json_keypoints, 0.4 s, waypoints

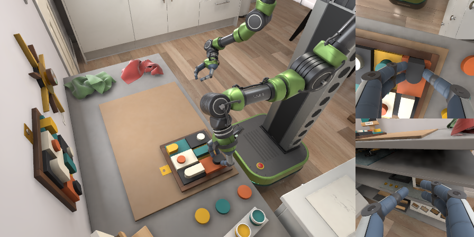R 378 -324 721, 86 40 -31, 42 -91 0, 22, tips 0 -20 145, 12 19 146, -12 19 146. L 607 235 835, -2 -5 -100, -12 99 -5, 26, tips 0 22 145, 12 -21 146, -12 -22 146. Base. Camera 913 559 1542, -27 -60 -76, -91 42 -1
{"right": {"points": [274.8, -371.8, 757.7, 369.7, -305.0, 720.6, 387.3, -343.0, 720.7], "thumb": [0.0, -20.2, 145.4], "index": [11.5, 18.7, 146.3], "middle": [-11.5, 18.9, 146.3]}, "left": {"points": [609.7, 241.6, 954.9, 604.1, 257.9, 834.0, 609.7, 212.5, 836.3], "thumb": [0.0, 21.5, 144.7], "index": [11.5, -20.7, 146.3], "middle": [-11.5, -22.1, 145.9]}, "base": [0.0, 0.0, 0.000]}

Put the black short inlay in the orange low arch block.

{"right": {"points": [274.7, -371.8, 757.8, 369.6, -304.9, 720.8, 387.1, -343.0, 720.7], "thumb": [0.0, -20.4, 145.5], "index": [11.5, 19.0, 146.4], "middle": [-11.5, 18.8, 146.2]}, "left": {"points": [598.5, 241.4, 991.5, 597.0, 261.8, 870.2, 603.5, 208.5, 873.1], "thumb": [0.0, 26.1, 144.8], "index": [11.5, -25.5, 146.4], "middle": [-11.5, -26.9, 146.0]}, "base": [0.1, 0.0, 0.000]}
